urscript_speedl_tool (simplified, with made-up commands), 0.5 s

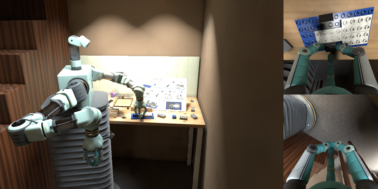R -222 642 842, 0 100 0, -2 0 -100, 0, tips 0 -6 146, 5 6 147, -8 5 147. L -19 780 1627, 2 99 12, 92 -7 39, 30, tips 0 25 147, 22 -13 147, -16 -9 144. Base. Camera 810, 0 34 94, 100 1 0

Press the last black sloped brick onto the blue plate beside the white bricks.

right: speedl(in_tool([0.000, 0.000, 0.000, 0.00, 0.00, 0.00]), a=5)
right: rq_move(255)
right: set_thumb([0.000, 0.000, 0.000])
right: set_index([0.000, 0.000, 0.000])
right: set_middle([0.000, 0.000, 0.000])
left: speedl(in_tool([0.001, -0.002, 0.000, 0.00, 0.00, 0.00]), a=5)
left: rq_move(229)
left: set_thumb([0.000, 0.000, 0.000])
left: set_index([0.000, 0.000, 0.000])
left: set_middle([0.000, 0.000, 0.000])
set_base([0.000, 0.000, 0.000])
